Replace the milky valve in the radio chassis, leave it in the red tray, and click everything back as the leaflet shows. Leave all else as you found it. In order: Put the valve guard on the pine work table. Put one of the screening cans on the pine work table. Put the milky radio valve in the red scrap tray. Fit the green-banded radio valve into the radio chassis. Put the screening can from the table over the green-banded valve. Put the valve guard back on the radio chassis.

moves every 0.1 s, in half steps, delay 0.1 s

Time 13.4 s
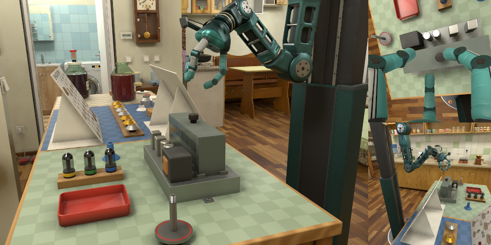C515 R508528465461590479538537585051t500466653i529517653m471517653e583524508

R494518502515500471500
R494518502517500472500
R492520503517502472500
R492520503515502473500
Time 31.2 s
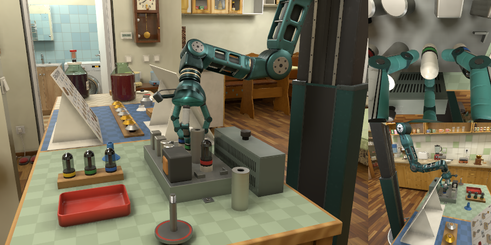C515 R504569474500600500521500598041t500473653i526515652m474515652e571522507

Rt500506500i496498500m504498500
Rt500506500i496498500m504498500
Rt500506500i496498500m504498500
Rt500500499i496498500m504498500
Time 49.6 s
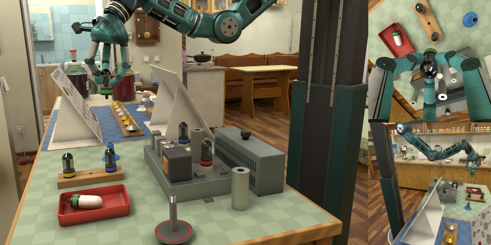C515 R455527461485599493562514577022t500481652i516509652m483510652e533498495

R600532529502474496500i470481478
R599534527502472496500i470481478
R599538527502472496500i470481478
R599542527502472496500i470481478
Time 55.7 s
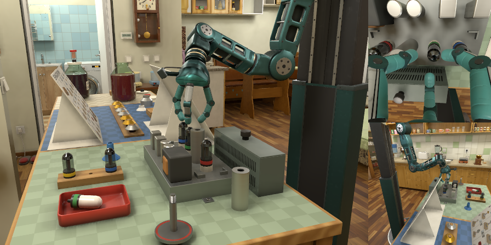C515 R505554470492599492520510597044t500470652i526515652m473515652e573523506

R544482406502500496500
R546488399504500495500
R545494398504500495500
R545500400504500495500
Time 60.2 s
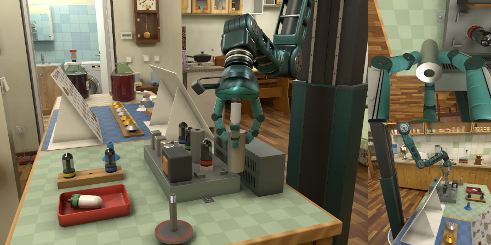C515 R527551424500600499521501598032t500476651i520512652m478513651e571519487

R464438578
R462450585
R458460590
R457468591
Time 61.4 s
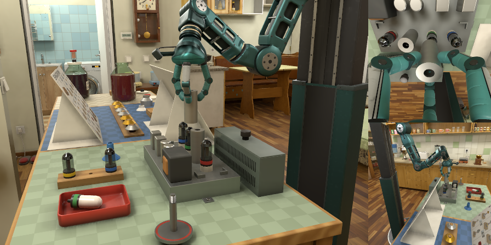C515 R504543474500600499521501598032t500476652i520512652m478513652e563519505

R500554500m519489490
R500548500t500516493i479488489m520488489
R500534500t500515493i481489490m519489490
hold
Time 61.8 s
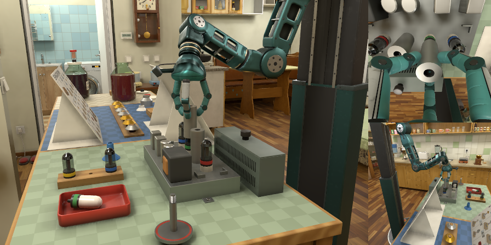C515 R504553474500600500521500598032t500476652i520512652m478513651e567521506

hold
hold
R500512500
R500526500
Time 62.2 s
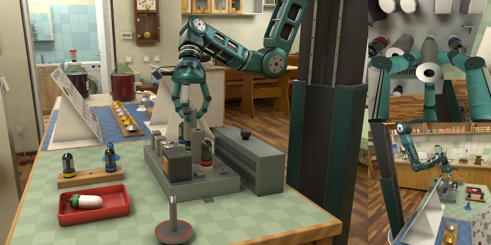C515 R504555474500600500521500598032t500476652i520512652m478513651e567521506

R500530500
R500524500
R500514500
hold
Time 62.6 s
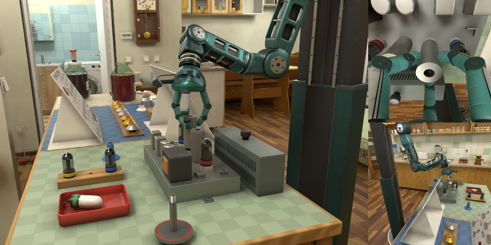C515 R504560474500600500521500598032t500476652i520512652m478513651e569521506

hold
hold
R501508502
R501518502
R501522502
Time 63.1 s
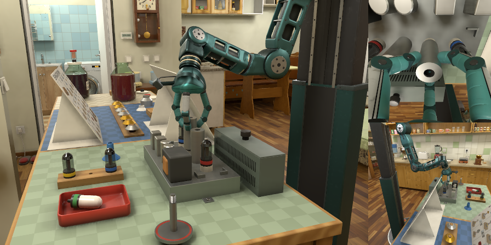C515 R504562474500600500521500598032t500476652i520512652m478513651e569522506

R500520500
R500520500
R501520502
R501520502
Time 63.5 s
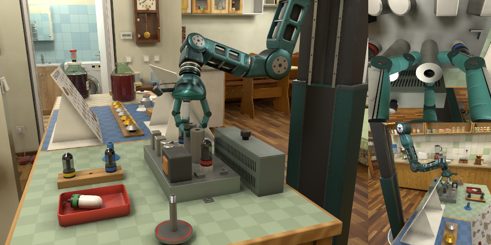C515 R503565474500600500521500598032t500476651i520512652m478513651e570522507

R504524502t500517493i478487488m521487489
R503524500502500499500t500520491i476486486m524485487
Rt500522490i473484483m526485485
hold
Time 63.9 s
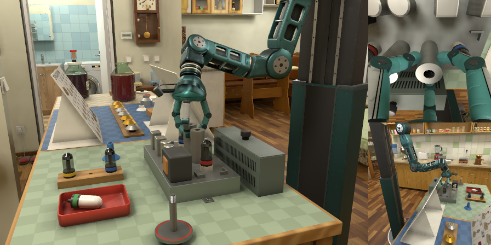C515 R503566474499600499521501598031t500476651i520511651m478513650e570522507

R504522502
R503520500
R502508499
R502498499
R502494499
R502494499
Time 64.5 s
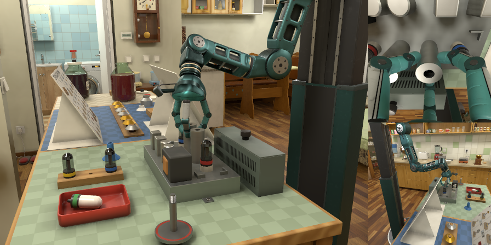C515 R503566474500600500521500598031t500476651i520511651m478513651e570522506

R502494499
hold
hold
Rt500511495i485492493m514492494
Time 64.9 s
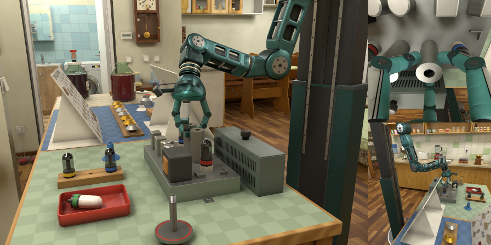C515 R503565474500600500521500598032t500476652i520512652m478513651e570522506

Rt500499500i499500500m501500500
Ri501500500m499500500
Rt500499500i501501500m499501500
Rt500498499i501500499m499501499
Ri501501499m498501499
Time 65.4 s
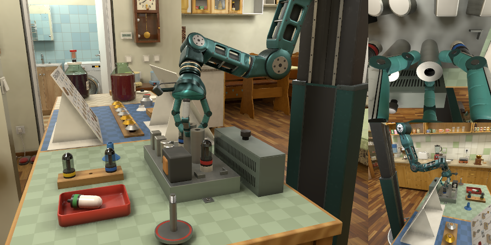C515 R504565474500600500521500598037t500474652i523513652m476514651e570522506

Rt500494500i506504499m495503500
Rt500494501i508504500m495503501
Ri505503501m497502501
hold
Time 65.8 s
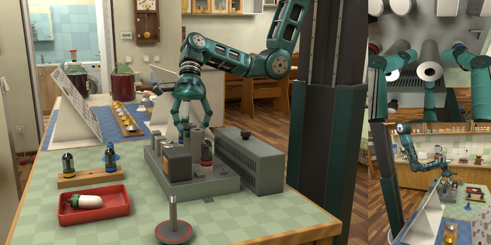C515 R504565474500600500521500598049t500467652i529517652m471516652e570522506

R500490500
R500472500t500499500
R500454500
R502446499
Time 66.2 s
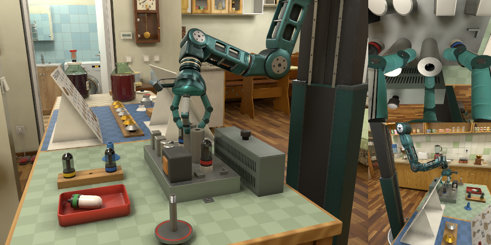C515 R504559474499600500521500598050t500466652i529517652m471517652e569521506

R512448496500502500500
R533456490500506500500m499500501
R555468483502512499500
R577478476502516499500
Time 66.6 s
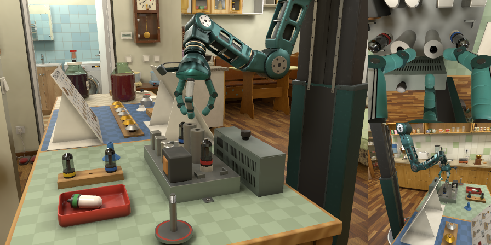C515 R510550472499600500526500597051t500466652i529517652m471517653e571522506

R589484472500518500500
R594492471499520498500
R591500471499520498500
R587506472500518500500
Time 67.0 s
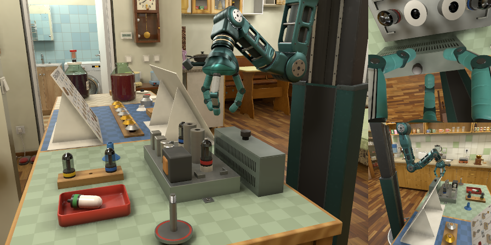C515 R530548466499600500539500592051t500466652i529517652m470517653e586525508

R573510477500512500500
R553514484499508498500
R531514491
hold
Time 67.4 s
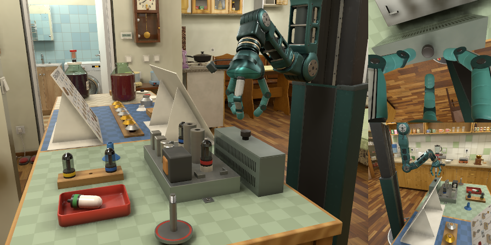C515 R542550462500600500546500589051t500466652i529517652m470517653e595525514

R500502500500500500500
hold
hold
R500518497t500504501i496498500m505497500
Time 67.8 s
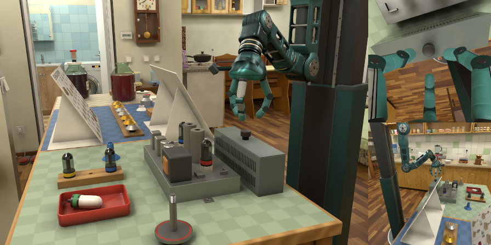C515 R542550462500600500546500589051t500466652i529517652m470517653e595525514

R500536497
R500548497t500505500i496498500
R500554500t500504498i495497498m505497498
R500548500t500502500i499499500m501500500
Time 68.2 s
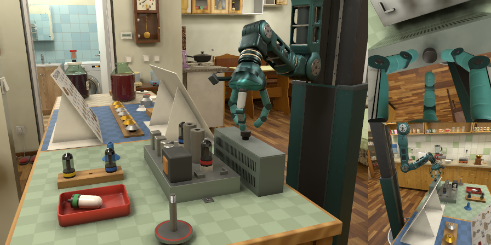C515 R542560462500600500546500589040t500471652i525514652m476514652e598525516

R500534500
R500516500
hold
R500500500
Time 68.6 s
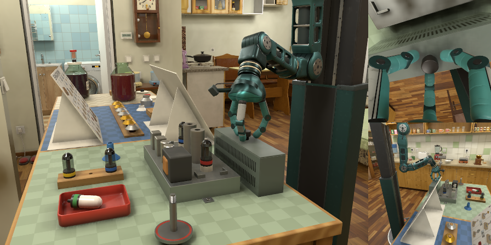C515 R542565462500600500546500589040t500472653i525514652m476514653e600525517

hold
Rt500504500i498499500m503498500
Rt500506500i496498500m505497500
Rt500506500
Rt500506500i496498500m505497500
Rt500506500i496498500m505497500
